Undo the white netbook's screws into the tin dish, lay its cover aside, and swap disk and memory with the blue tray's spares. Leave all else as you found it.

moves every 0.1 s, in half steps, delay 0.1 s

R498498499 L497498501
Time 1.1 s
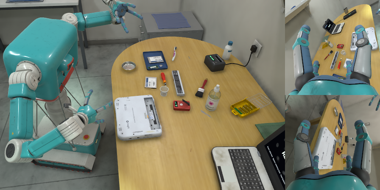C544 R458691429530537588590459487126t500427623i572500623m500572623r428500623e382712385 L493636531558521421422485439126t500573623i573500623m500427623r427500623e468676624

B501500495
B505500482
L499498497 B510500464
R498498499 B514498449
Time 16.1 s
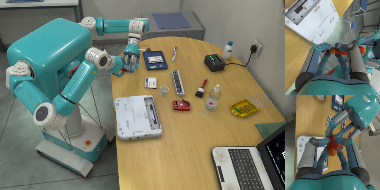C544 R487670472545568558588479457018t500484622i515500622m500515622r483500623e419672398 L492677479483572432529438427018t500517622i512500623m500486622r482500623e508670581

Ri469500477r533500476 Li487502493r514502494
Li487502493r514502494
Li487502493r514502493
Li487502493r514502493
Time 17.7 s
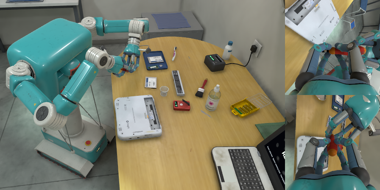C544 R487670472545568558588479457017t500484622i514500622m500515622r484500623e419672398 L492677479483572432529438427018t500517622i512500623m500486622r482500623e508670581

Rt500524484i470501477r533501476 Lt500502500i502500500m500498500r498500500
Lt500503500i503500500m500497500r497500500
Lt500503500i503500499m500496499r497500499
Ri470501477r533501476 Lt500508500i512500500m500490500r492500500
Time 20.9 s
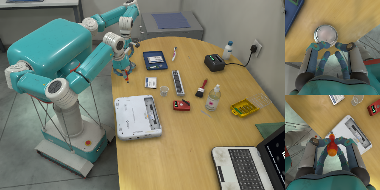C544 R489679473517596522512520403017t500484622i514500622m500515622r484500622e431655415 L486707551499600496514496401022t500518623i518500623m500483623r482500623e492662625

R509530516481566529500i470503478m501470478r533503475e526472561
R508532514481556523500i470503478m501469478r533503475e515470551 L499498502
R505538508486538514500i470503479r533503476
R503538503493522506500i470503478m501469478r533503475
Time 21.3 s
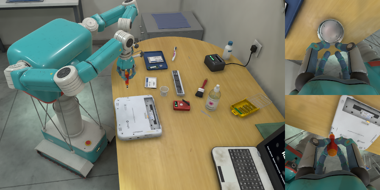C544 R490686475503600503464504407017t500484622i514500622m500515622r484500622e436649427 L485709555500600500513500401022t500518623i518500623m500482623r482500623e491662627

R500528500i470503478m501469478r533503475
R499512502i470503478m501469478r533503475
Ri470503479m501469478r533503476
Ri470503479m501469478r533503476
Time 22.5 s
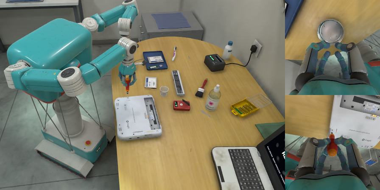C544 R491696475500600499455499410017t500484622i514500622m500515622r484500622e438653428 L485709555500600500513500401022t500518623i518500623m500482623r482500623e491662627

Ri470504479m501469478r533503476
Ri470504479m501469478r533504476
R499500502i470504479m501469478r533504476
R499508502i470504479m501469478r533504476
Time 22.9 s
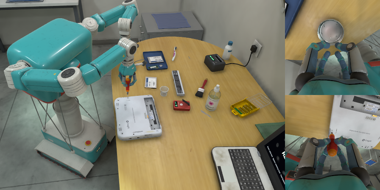C544 R491696475500600499455499410017t500484622i514500622m500515622r484500622e438653428 L485709555500600500513500401022t500518623i518500623m500482623r482500623e491662627

R500512500i470504479m501469478r533504476
R500510500i470504479m501469478r533504476
R497506501i470504479m501469478r533504476
R497506501i470504479m501469478r533504476
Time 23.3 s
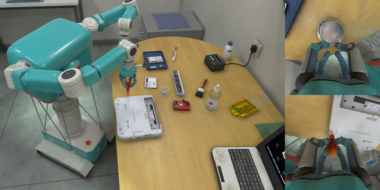C544 R492699475500600499455499410017t500484622i514500622m500515622r484500622e438655428 L485709555500600500513500401022t500518623i518500623m500483623r482500623e491662627

R497504501500474500500i470504479m501469478r533504476
R499500502501430498500i470504479m501469478r533504476
R499498502501396498500i470504479m501469478r533504476
R500498500501386498500t500526481i468504476m501467475r534504473e501504498
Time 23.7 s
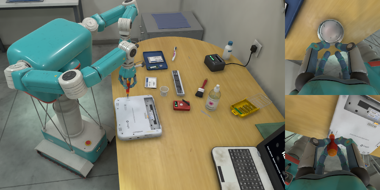C544 R491700475500600499478499403017t500484622i514500622m500515622r484500622e438656427 L485709555500600500513500401022t500518623i518500623m500483623r482500623e491662627

R497496501500384500500t500529479i465504472m501464471r537503469
R497496501500386500500t500531476i462503467m501461466r540503464
R497498501501386498500t500532474i461503464m501460463r541503461
R499496502501384498500i461503464m501460463r541503461
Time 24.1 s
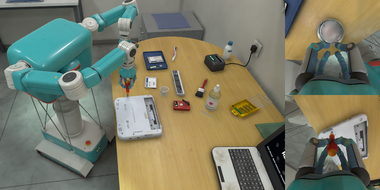C544 R491700475500600499558499419017t500485622i514500622m500515622r484500622e438658427 L485709555500600500513500401022t500518623i518500623m500483623r482500623e491662627

R497496501501384498500i461503465m501460464r541503462e499502497
R497496501501384498500i461503465m501460464r541503462
R498496499501410498500i461503465m501460464r541503462
R499498502500454500500i461503465m501460463r541503462
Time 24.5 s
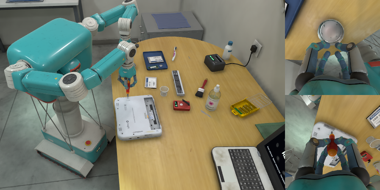C544 R491700475501600501600499491016t500485622i514500622m500515622r484500622e438659426 L485709555500600500513500401022t500518623i518500623m500483623r482500623e491662627

R499498502t500530477i463504469m501462467r539503466
Rt500525483i469504478m501467476r533504475
Rt500524484i471504479m501469477r532504476
R497496501i470505479m501469477r532504476
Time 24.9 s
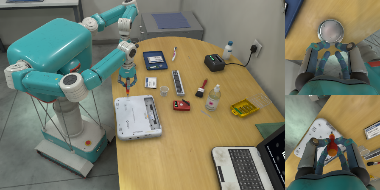C544 R491700475501600501599499511017t500485622i514500622m500515622r484500622e438660427 L485709555500600500513500401022t500518623i518500623m500483623r482500623e491662627

R497494501i470505479m501468477r532504476
R499492502498526499500i470505479m501468477r532504476
R499494502498570499500i470505479m501468477r532504476
R499496502499602502500i470505479m501468477r532504476
R498496499500614500500t500526482i468505476m501467474r534504473e498490499
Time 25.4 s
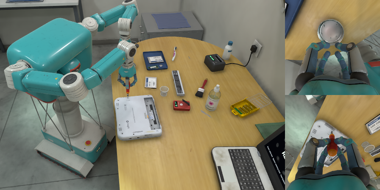C544 R491699476501600500599499488017t500485622i515500622m500515622r484500622e439659427 L485709555500600500513500401022t500518623i518500623m500482623r482500623e491662627

R498496499500614500500t500528479i465504471m501463469r537504469
R498496499500616500500t500530476i462504467m501461465r540504464
R498498499499616502500t500531474i461504464m501460462r541503461
R498498499499616502500t500531475i461504465m501460463r540503462e499490502
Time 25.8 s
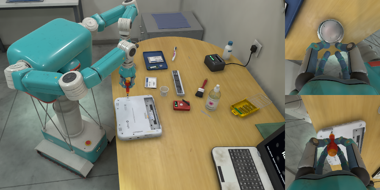C544 R491699475501600499557499418017t500485622i514500622m500515622r484500622e438657427 L485709555500600500513500401022t500518623i518500623m500482623r482500623e491662627

R498498499500614500500i461504464m501460462r540503462
R498498499500614500500i461504464m501460462r540503462
R498502499500588500500i461504464m501460462r540504462
R497504501500544500500i461504464m501460462r540504462
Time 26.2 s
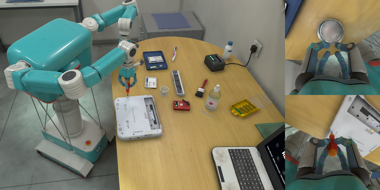C544 R491700475500600499475499403016t500485622i514500622m500515622r484500622e438656427 L485709555500600500513500401022t500518623i518500623m500483623r482500623e491662627

R497504501500486500500t500529477i463504468m501461466r539504466e499498497
R499502502500428500500t500525483i469505476m501466474r534505474
R499502502500392500500t500528480i465505472m501463470r537504470
R499502502500382500500t500530477i462504467m501461465r539504465
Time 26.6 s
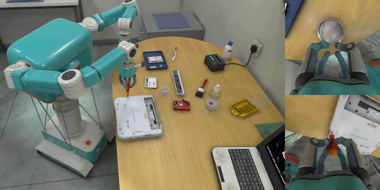C544 R491700475500600499479499402017t500485622i514500622m500515622r484500622e438656427 L485709555500600500513500401022t500518623i518500623m500482623r482500623e491662627

R499502502501380498500t500531475i461504464m501459462r540504462
R499502502501378498500i461504464m501459462r540504462e503510499
R499502502500378500500i461504464m501459461r540504462
R497502501500376500500i461504464m501460462r540504462
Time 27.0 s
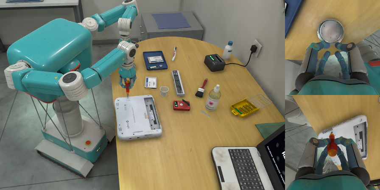C544 R492700475501600500560499420016t500485622i514500622m500515622r484500622e438658427 L485709555500600500513500401022t500518623i518500623m500483623r482500623e491662627

R497500501501378498500t500529478i463504468m501462467r539504466e500508496
R497500501501380498500t500530477i462504467m501461465r539504465
R497500501498380499500t500531475i461504464m501459461r540504462
R497500503498378499500i461504464m501459461r540504462
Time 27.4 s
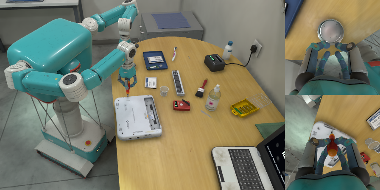C544 R491700475501600501600499496016t500485622i514500622m500515622r484500622e438659426 L485709555500600500513500401022t500518623i518500623m500483623r482500623e491662627

R497500501501378498500i461504464m501459461r540504462e499502497
R496500500500378500500i461504464m501460462r540504462
R496500499500380500500i461504464m501460462r540504462
R497500501500380500500t500529479i464505470m501462468r538505468
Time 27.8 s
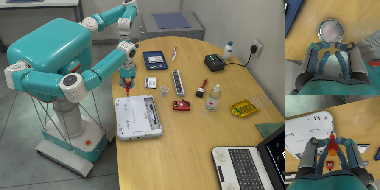C544 R491700476501600501566499575016t500485622i514500622m500515622r484500622e439660426 L485709555500600500513500401022t500518623i518500623m500483623r482500623e491662627

R498500499501380498500t500531475i461504464m501460462r540504462
R498500499501382498500i461504464m501459461r540504462
R498500499501380498500i461504464m501459461r540504462
R498500499499380497500i461504464m501460462r540504462e500498500
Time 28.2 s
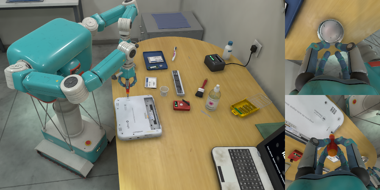C544 R491700475500600501485499599016t500485622i514500622m500515622r484500622e439662427 L485709555500600500513500401022t500518623i518500623m500483623r482500623e491662627

R498500499499380497500i461504465m501460463r540504463
R498500499500380500500i461504465m501460463r540504463
R498500499500380500500i461504464m501460462r540504462e498492499
R500500500501380498500i461505465m501459462r540504463e498482499
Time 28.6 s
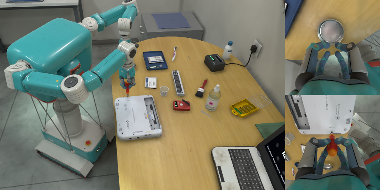C544 R491700475499600500414499551016t500485622i514500622m500515622r484500622e439662427 L485709555500600500513500401022t500518623i518500623m500483623r482500623e491662627

R500500500501380498500i461505464m501460462r540504462
R500500500501382498500i461505465m501460463r540504463
R500500500501406498500i461505465m501460463r540504463
R498500499500454500500i461505464m501460462r540504462
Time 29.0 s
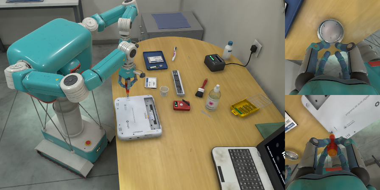C544 R491700475499600499406499467016t500485622i514500622m500515622r484500622e439661427 L485709555500600500513500401022t500518623i518500623m500483623r482500623e491662627

Ri461505464m501460462r540504462
R499500502500498500500t500530476i461505464m501460462r540505463
Ri461505465m501460463r540505463
Ri461505465m501460463r540505463
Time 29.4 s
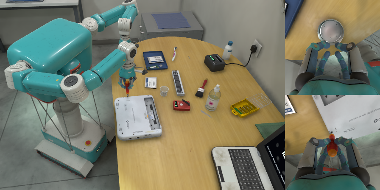C544 R491700475499600499415499448016t500485622i514500622m500515622r484500622e439661427 L485709555500600500513500401022t500518623i518500623m500483623r482500623e491662627

R498498499i461505465m501459462r540505463
R498494499i461505465m501459462r540505463
R499492502500528500500i461505464m501459462r540505463
R499492502500574500500t500529478i463505468m502461466r538505466e501492503
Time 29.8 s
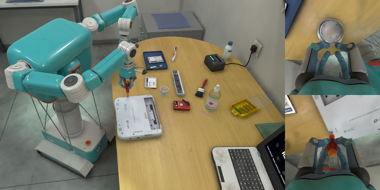C544 R491700475499600499414499450016t500485622i514500622m500515622r484500622e439661427 L485709555500600500513500401022t500518623i518500623m500483623r482500623e491662627

R497494501499606502500t501524484i469506477m502467475r533506475e496486499
R497496501499616502500i468506476m502466473r533506475
R499496502500618500500t501527480i465506471m502462467r536506470
R499498502500618500500t501530477i462505466m502460462r539505465
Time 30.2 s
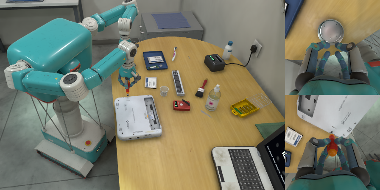C544 R491699475499600500403499523017t500484622i514500622m500515622r484500622e439659427 L485709555500600500513500401022t500518623i518500623m500482623r482500623e491662627

R499496502499620502500t501531476i461505464m501459460r540505463
R497496501499620502500i461505464m501459460r540505463e498488499
R499496502499618502500i461505464m502460462r540505463
R499496502500618500500i461505464m502460463r540505463
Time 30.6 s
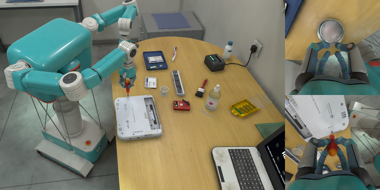C544 R491699475499600501457499590016t500485622i514500622m500515622r484500622e438658427 L485709555500600500513500401022t500518623i518500623m500483623r482500623e491662627

R499498502500618500500i461505464m502460462r540505463
R499498502499620502500i461505464m502459462r540505463e498490499
R499498502499618502500i461505464m502459462r540505463
R499496502499618502500i461505464m502460462r540505463
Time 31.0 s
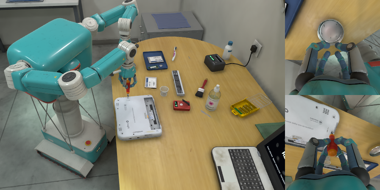C544 R491700475500600501541499591016t500485622i514500622m500515622r484500622e438657427 L485709555500600500513500401022t500518623i518500623m500483623r482500623e491662627

R498496499499618502500i461505464m502460462r540505463
R498498499500620500500i461505464m502460462r540505463e496486499
R500498500500618500500i461505464m502460462r540505463
R500496500499618502500i461505464m502460462r540505463
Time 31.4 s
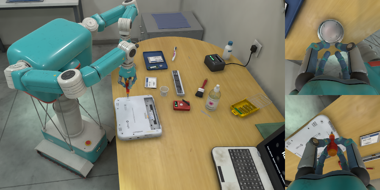C544 R491700475501600501596499527016t500485622i514500622m500515622r484500622e437655427 L485709555500600500513500401022t500518623i518500623m500482623r482500623e491662627

R498496499499620502500i461505464m502460462r540505463
R497498501500618500500i461505464m502460462r540505463e496484500
R497498501500618500500i461505464m502460462r540505463
R497496501499618502500i461505464m502460462r540505463
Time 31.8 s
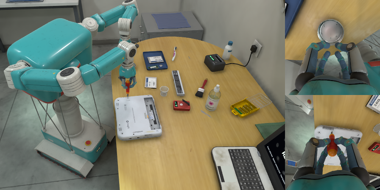C544 R492700475501600500582499442016t500485622i514500622m500515622r484500622e437652427 L485709555500600500513500401022t500518623i518500623m500483623r482500623e491662627

R498496499499618502500i461505464m502460462r540505463
R498496499500618500500i461505464m502460462r540505463e498480506
R497498501500618500500i461506464m502460462r540505463
R497500501499618502500i461506464m502460462r540505463
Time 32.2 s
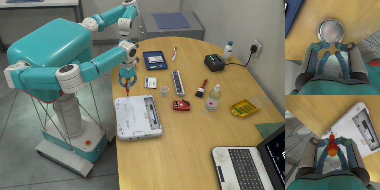C544 R491699475501600499508499400016t500485622i514500622m500515622r484500622e436649428 L485709555500600500513500401022t500518623i518500623m500483623r482500623e491662627

R497502501499592502500i461506464m502460462r540505463
R497504501498546499500t501530476i461506464m502460462r540505463
R497504501500488500500t501528479i463506468m502462467r538506467
R500504500500430500500t501529478i462506467m502461466r539506466
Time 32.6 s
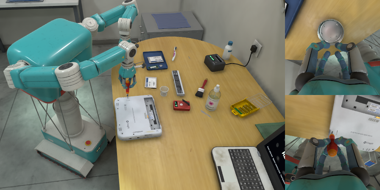C544 R491700475500600499459499409016t500485622i514500622m500515622r484500622e436647428 L485709555500600500513500401022t500518623i518500623m500482623r482500623e491662627

R500504500500392500500t501530476i461506464m502459461r540506463e503514497
R500504500501380498500i461506464m502459460r540506463
R499504502501378498500i461506464m502460462r540506463
R500504500500378500500i461506464m502460464r540506463
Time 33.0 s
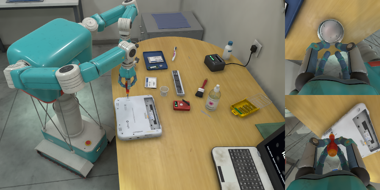C544 R491700475501600499531499405016t500485622i514500622m500515622r484500622e436649428 L485709555500600500513500401022t500518623i518500623m500483623r482500623e491662627

R499504502500378500500i461506464m502460464r540506463e501514496
R499504502501378498500i461506464m502460463r540506463
R497504501501378498500i461506464m502460462r540506463
R498504499498378499500i461506465m502460463r540506464
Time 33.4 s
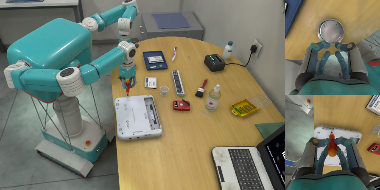C544 R492700475502600501593499464016t500485622i514500622m500515622r484500622e437652427 L485709555500600500513500401022t500518623i518500623m500482623r482500623e491662627

R498504499498378499500i461506464m502460463r540506463e503514499
R497504501498380499500i461506464m502460463r540506463
R498504499500380500500i461506464m502460463r540506463
R498504499500378500500i461506464m502460463r540506463e501510498
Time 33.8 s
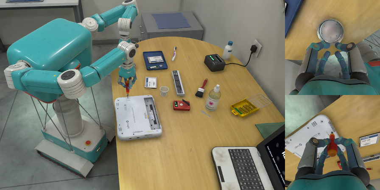C544 R491700475501600501587499549016t500485622i514500622m500515622r484500622e438655426 L485709555500600500513500401022t500518623i518500623m500483623r482500623e491662627

R498504499501378498500i461506464m502460463r540506463
R498504499499378497500i461506464m502460463r540506463
R498504499499378497500t501530477i461506465m502460464r540506464
R498502499499378497500t501530477i461506465m502460464r540506464
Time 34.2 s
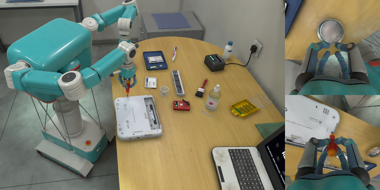C544 R491700475500600501518499598016t500485622i514500622m500515622r484500622e438657426 L485709555500600500513500401022t500518623i518500623m500483623r482500623e491662627

R498502499500378500500t501530477i461506465m502460464r540506464e500506500
R498504499498380499500i461506464m502460463r540506463
R501504498499378497500i461506464m502460463r540506463
R501502498501378498500t501530477i461506465m502460464r540506464
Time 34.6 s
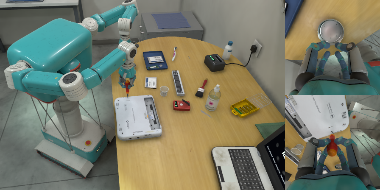C544 R491700475499600501436499577016t500485622i514500622m500515622r484500622e438658427 L485709555500600500513500401022t500518623i518500623m500482623r482500623e491662627

R501504498501380498500i461506464m502460464r540506463
R498504499499380497500t501530477i461506465m502460464r540506464e502502501
R498502499499378497500t501530477i461506465m502460464r540506464
R501502498501378498500t501530477i461506465m502460464r540506464
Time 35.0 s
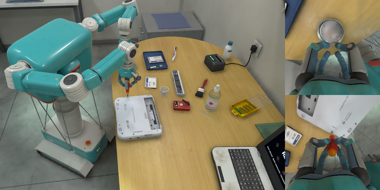C544 R491700475499600500400499500016t500485622i514500622m500515622r484500622e439660427 L485709555500600500513500401022t500518623i518500623m500483623r482500623e491662627

R501504498500406500500i461506464m502460463r540506463
R500504500500452500500i461506464m502460463r540506463
Ri461506465m502460464r540506464
Ri461507465m502460464r540506464
